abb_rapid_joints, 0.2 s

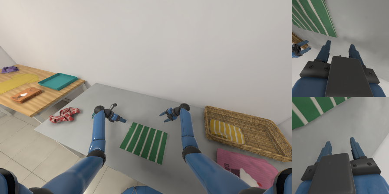R joints 8 28 72 37 -93 -147, 639 -158 873, 18 59 -79, 54 61 58, 58. L joints 14 26 76 39 -97 136, 616 204 875, 18 -59 -78, 64 68 -37, 57. Torso joints 668. Base. Head 0 42. Camera 114 0 1600, 74 0 -67, 0 -100 0
T_ROB_R: MoveAbsJ [8.1,28.4,71.8,37.4,-92.6,-147.0], vmax, fine, tool0;
T_ROB_R: g_MoveTo 58.2;
T_ROB_L: MoveAbsJ [13.7,25.9,75.9,38.7,-97.4,136.2], vmax, fine, tool0;
T_ROB_L: g_MoveTo 57.4;
Set_torso [667.6];
Set_base [0.0,0.0,0.0];
Set_head [0.0,42.0];

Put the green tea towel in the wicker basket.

T_ROB_R: MoveAbsJ [7.0,28.6,72.2,35.8,-93.9,-137.0], vmax, fine, tool0;
T_ROB_L: MoveAbsJ [11.9,24.8,78.2,36.9,-98.7,129.6], vmax, fine, tool0;
Set_head [0.0,42.2];
